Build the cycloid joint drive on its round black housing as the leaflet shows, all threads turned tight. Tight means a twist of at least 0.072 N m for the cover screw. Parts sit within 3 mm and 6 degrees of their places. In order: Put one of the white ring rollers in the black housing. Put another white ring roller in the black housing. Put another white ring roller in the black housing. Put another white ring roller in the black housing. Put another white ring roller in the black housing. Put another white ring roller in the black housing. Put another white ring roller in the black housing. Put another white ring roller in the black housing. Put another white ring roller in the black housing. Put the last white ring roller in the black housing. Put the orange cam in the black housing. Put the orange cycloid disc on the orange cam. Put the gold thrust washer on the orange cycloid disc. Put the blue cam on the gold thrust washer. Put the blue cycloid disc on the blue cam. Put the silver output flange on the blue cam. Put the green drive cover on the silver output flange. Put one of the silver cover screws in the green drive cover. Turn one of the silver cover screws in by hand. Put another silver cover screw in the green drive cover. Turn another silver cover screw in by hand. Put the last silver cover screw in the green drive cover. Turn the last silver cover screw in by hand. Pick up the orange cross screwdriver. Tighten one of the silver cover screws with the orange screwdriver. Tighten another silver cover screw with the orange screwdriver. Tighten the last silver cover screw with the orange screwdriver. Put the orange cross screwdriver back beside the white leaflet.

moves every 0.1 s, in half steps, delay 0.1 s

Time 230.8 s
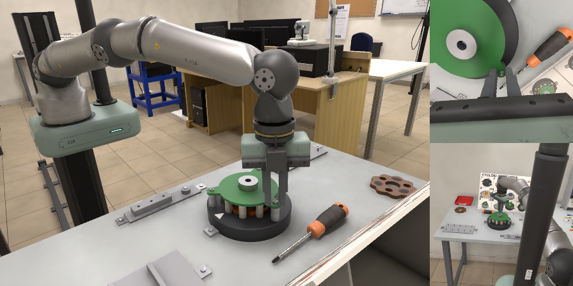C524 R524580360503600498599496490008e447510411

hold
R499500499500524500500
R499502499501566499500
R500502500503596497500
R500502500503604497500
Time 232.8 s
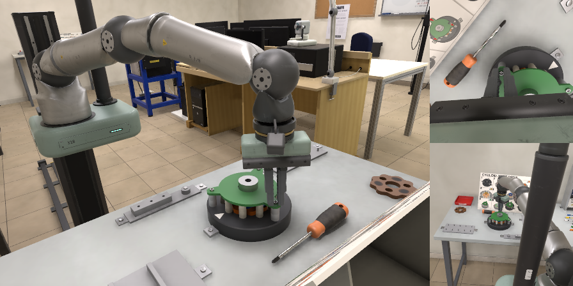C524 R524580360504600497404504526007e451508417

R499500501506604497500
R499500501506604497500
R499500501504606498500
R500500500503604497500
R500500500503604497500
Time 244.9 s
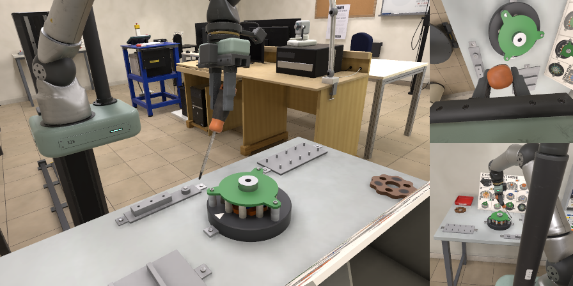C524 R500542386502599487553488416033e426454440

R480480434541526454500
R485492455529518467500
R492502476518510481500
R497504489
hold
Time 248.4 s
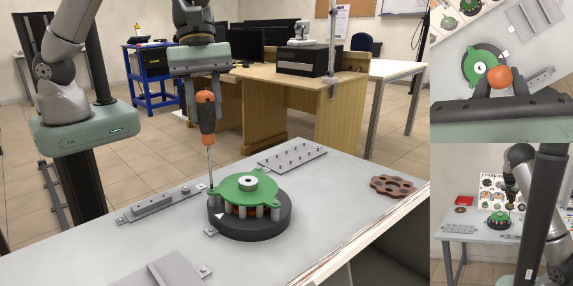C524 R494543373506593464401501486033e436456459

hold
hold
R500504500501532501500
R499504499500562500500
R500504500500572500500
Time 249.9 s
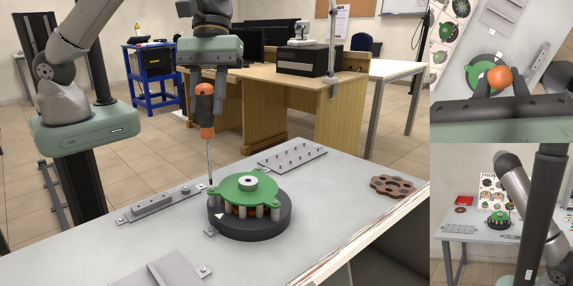C524 R494540373493593465402501521033e444463462

R501496499500420500500
R501496501500418500500
R500498500500418500500
R500498500500418500500
R501496501500418500500
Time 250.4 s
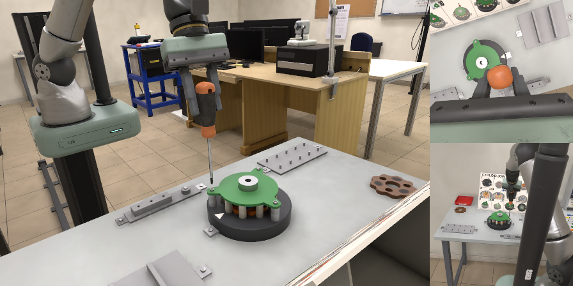C524 R495539373517593468412500453033e431452457

R503496500500418500500
R503496500501416499500
R500498500503416500500e473502447
R500498500500418500500
R503500500500418500500
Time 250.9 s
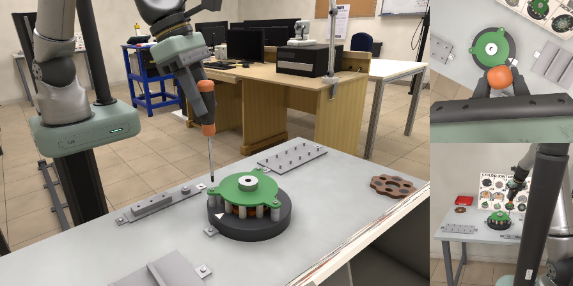C524 R495538374535593493479501402033e418450440

R501500499500420500500
R501502499500430500500
R501504501500444500500
R500504500500468500500
hold
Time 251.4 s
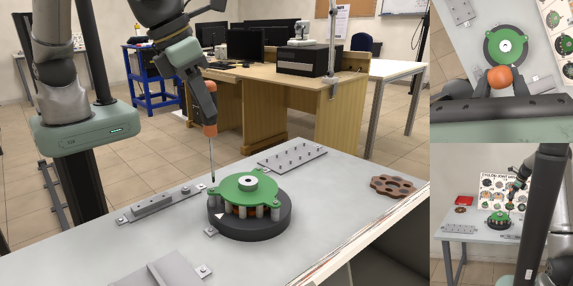C524 R496539373533593512533501406033e418454429

hold
R496504502
R492508500
R493510502
R497510500499500499500
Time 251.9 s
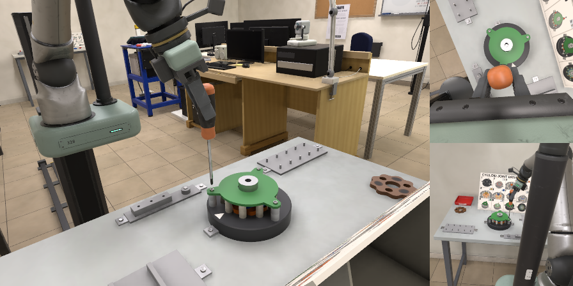C524 R494540373533593513535501406033e417455428

R499510499
R499510499
R500512500
R501510501500506500500
R500508500500536500500
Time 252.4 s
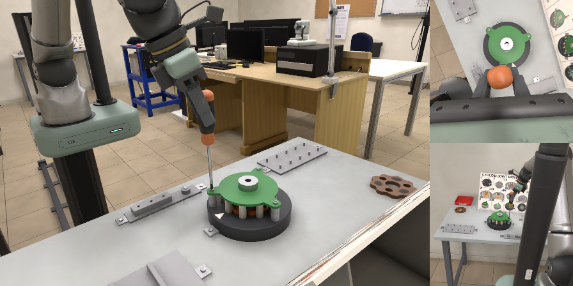C524 R494543373534593512534500406033e417455428

R500508500500566500500
R500508500500580500500
R501508499501584501500
R501508499501584501500e530492559
R500508500501582501500
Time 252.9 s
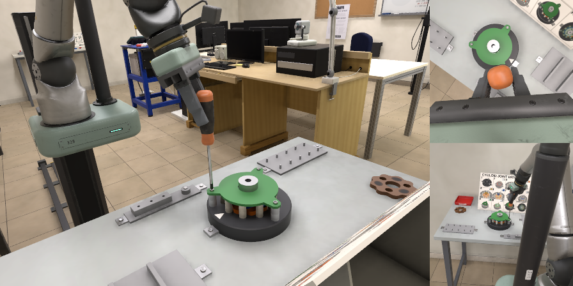C524 R494543373534593487463500407033e420450442

R499506501500582500500
R499506499500578500500
R500506500501552501500
hold
hold
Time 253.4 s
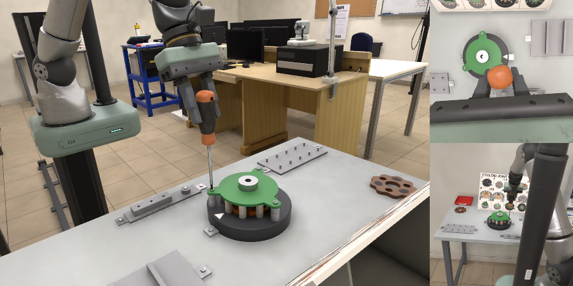C524 R494543373523593472423500437033e427451452

hold
R499492499501494501500
R503480497501482501500
R522468491500462500500
R543470483499444499500
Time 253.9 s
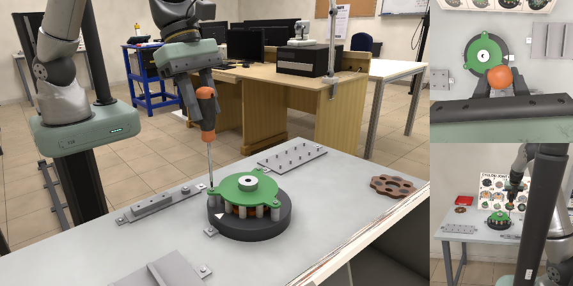C524 R495540373525593475429500429033e426450451

R559478476499434499500
R563484474496430499500
R557494477497426497500
R548502482497426497500
R543506483497426497500e521554437
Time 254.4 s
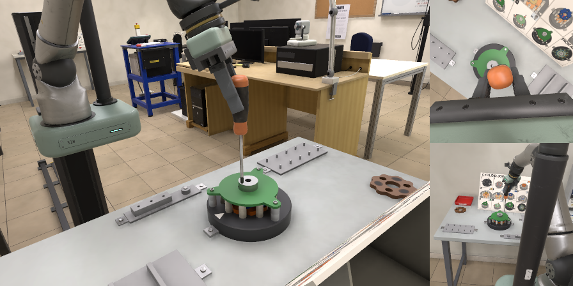C524 R512536367537593496494498400033e427460431

R539508488499428499500
R531512491499442499500
R520514491499462499500
R511508497499480499500
hold
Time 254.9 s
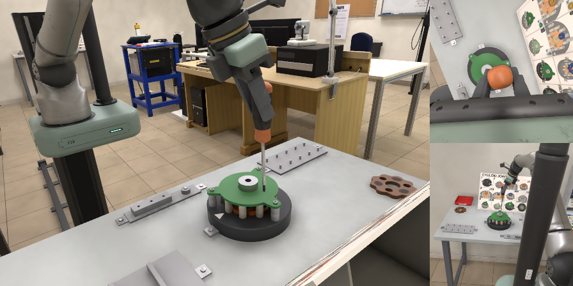C524 R519539364536592512538497408033e432472420

hold
hold
R511502491
R521504484
R519510485501500499500
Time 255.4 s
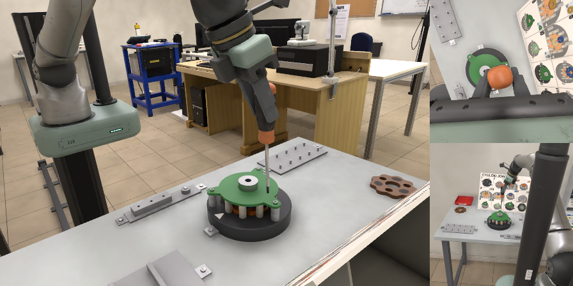C524 R520539363536592512539496408033e433474419

R511514491500500497500
R504514496
R503512500
R500510500
R499510501500506500500
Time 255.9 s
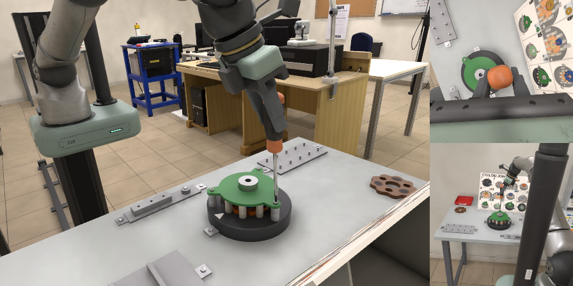C524 R523543361537592512539496408033e436479416

R500508500501536499500
R501508499501566499500
R503508500503580500500
R500508500503584500500
R499508499504582498500
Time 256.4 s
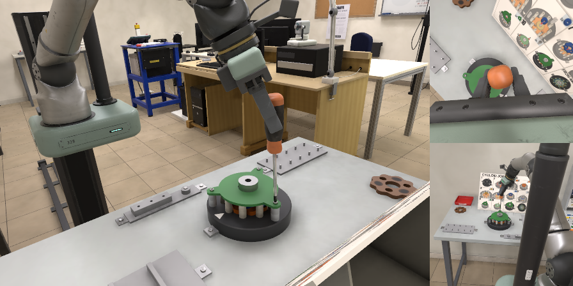C524 R523543361540591491483497401033e436469428

R499506499504582498500
R500506500506584500500e544508564
R500506500503580500500
R499506501503550500500
R499506499503520500500
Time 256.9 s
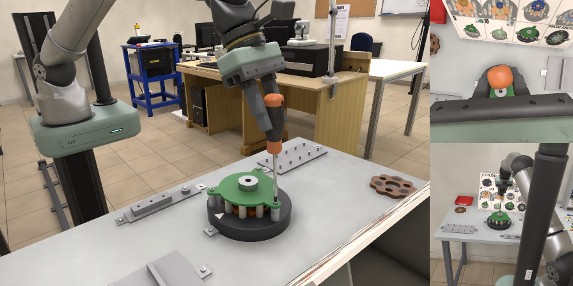C524 R523543361528591469426500432033e444470442

hold
hold
R500506500501534501500
R500506500503564500500
R499506501503576500500
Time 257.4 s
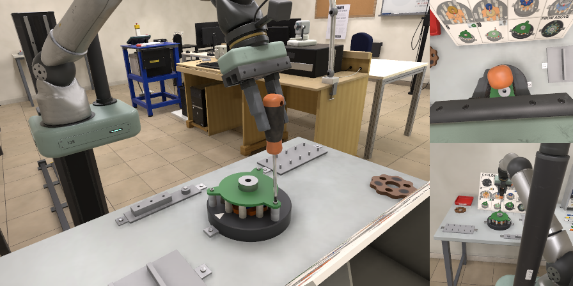C524 R523543361523591466416502446033e446471443

R499506501503572497500
R499506501501546499500
R500506500
R499506499501508499500
hold
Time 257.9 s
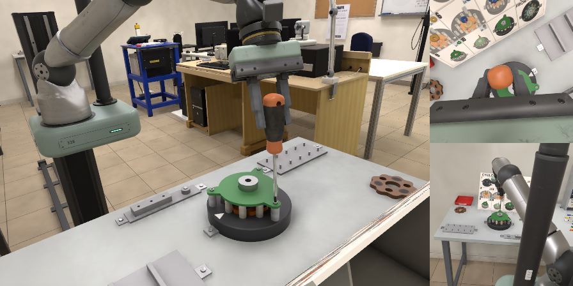C524 R523543361510591461402503482033e453479448

hold
R500488503501494501500
R499472507501480501500
R496464524501452501500
R495476540500426500500
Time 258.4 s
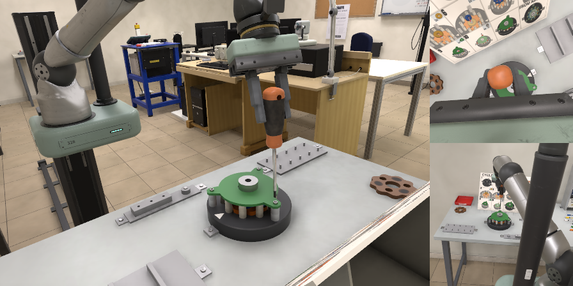C524 R523539363514592463404503471033e452476448

R495486548499416501500
R496488551500414503500e445446489
R496490551500414503500
R493494548500414503500
R491500541500414503500
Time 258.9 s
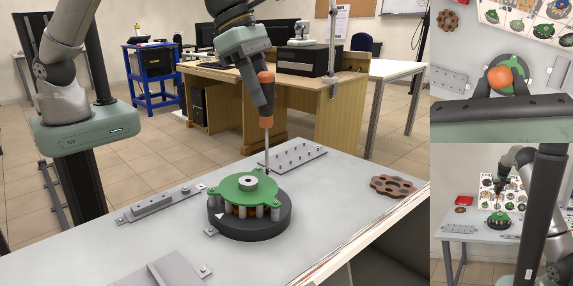C524 R521536377536592485461500408033e434459444

R490504537500414503500
R489506534500412503500
R489506534499416501500
R492512528500430500500
R493514521501446501500
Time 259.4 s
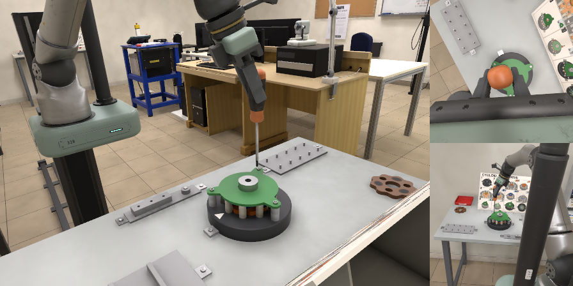C524 R518538387535593513537499407033e429460433

R496508510501470501500
R499504504
hold
hold
R504500507499498499500
R509502517499496499500
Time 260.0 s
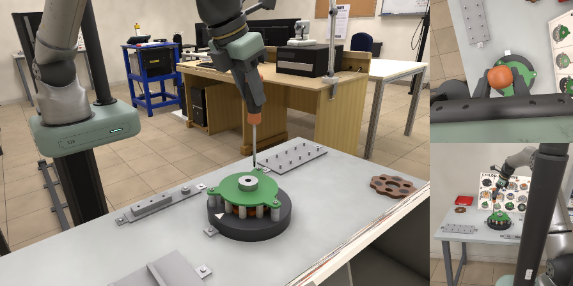C524 R518539388532593518549500413033e430462431

R512502520500496500500
R512504517501496499500
R507508513e507502507
R504512507
R503512503
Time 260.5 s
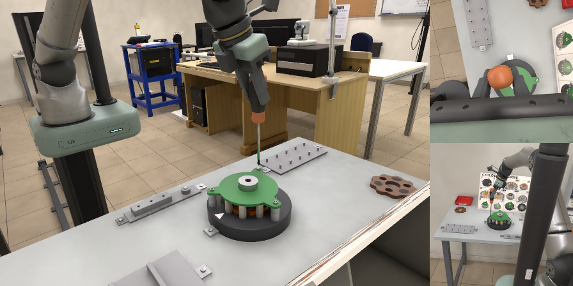C524 R521540393533592520552500415033e431462432

R499512499
R497510500
R500510500500506500500
R500508500500534500500
R501508499500566500500
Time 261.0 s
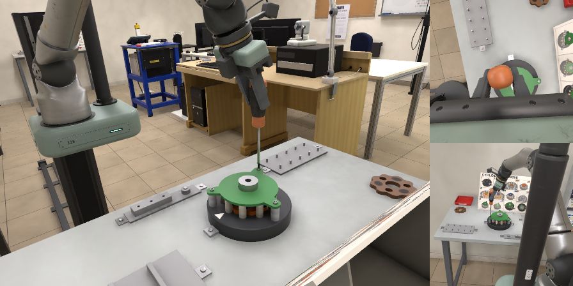C524 R520543393533592519550500414033e431462432

R501508501500580500500
R501506499500582500500
R501506499501584501500
R501506499501584501500
R500506500500584500500e536506576
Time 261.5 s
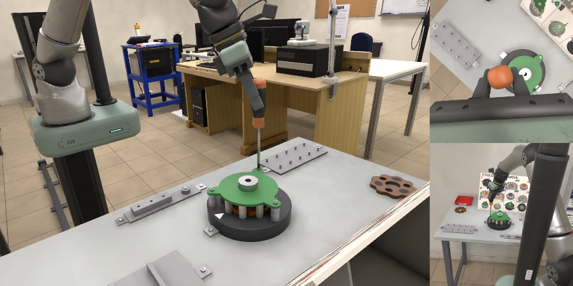C524 R521543393537592490475500403033e432455450

R499506499500580500500
R500506500500552500500
hold
hold
hold
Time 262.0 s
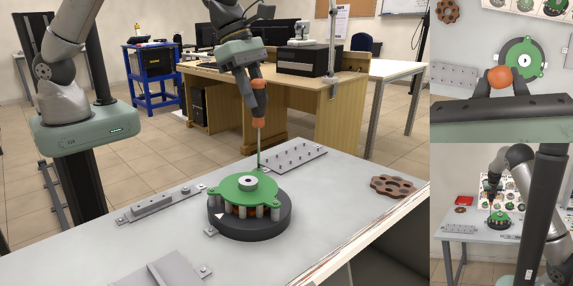C524 R521543393530592475436500423033e437457460

R499490499501494501500
R499474499501480501500
R496466499501456501500
R494476497500432503500
R494484494500422503500
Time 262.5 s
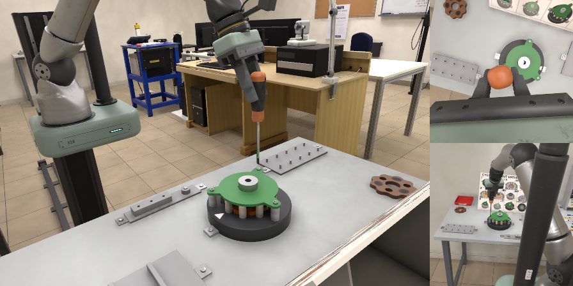C524 R520538393533593483456499410033e432454453

R494486497501418501500
R493488502501416501500
R493492502499418504500
R492500512492424517500e521524478
R488508524479432530500
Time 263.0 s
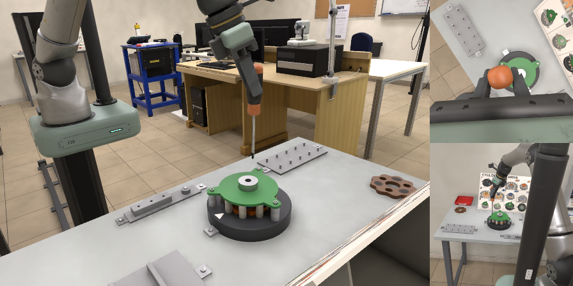C524 R518535392532594509531499405033e430457439

R487518537470440540500
R484524540463444545500
R484528540460444548500
R481534537457446548500
R467556535445464547500
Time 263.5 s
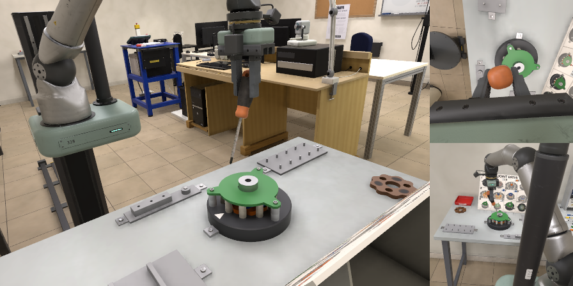C524 R514541402492599486579498439033e441462452

R456576535432480543500
R451584534426486540500
R450588527427488538500
R454592522430488536500e562598620
R459596519437488531500e562620609
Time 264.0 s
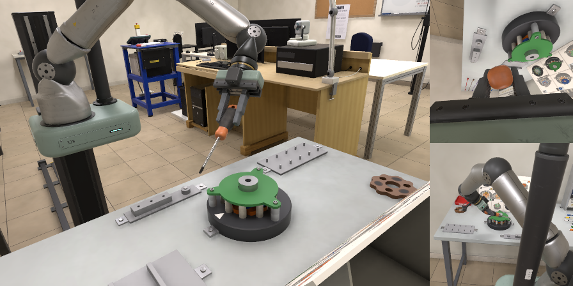C524 R502563410466563430590499456033e455477482

R473600513462492519500e548608565
R486604506486498506500e537588525
R496588502e527566504
R499568501e517548500
R500544500
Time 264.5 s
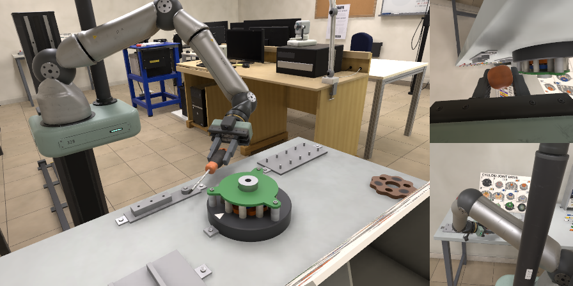C524 R497587412463540416591500459033e464497490

R500528500
R500514500
hold
hold
R500500500500500500510
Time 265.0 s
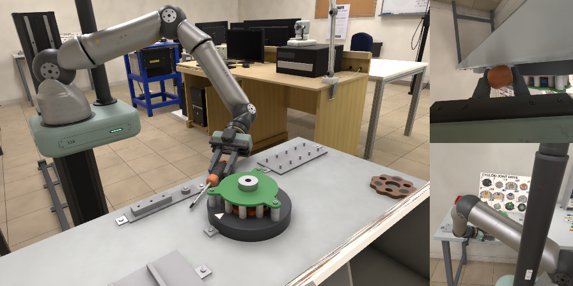C524 R497594412463540416591500460033e466502490

R500500500500500500508
hold
hold
R500502500518500493500
R500504500550500479500
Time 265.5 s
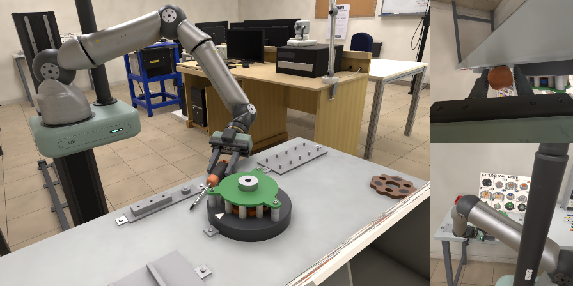C524 R497594413464546419592500460041e465499488

R499504499570500467500
R501502501574496460500
R503502503567492450500
R501500501555488436500
R501500501544486434500
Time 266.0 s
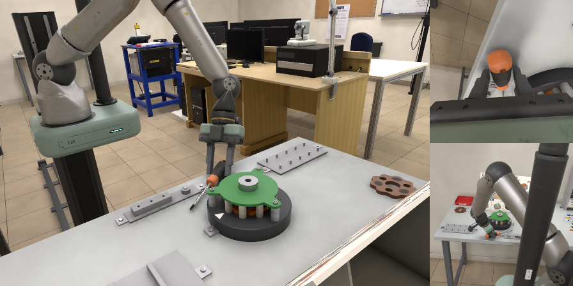C524 R497595412492590457592490462041e453474466

R502500504537488438500
R501500501533490445500
R501502501520494467500
R501504499505496489500
R503504503500498497500
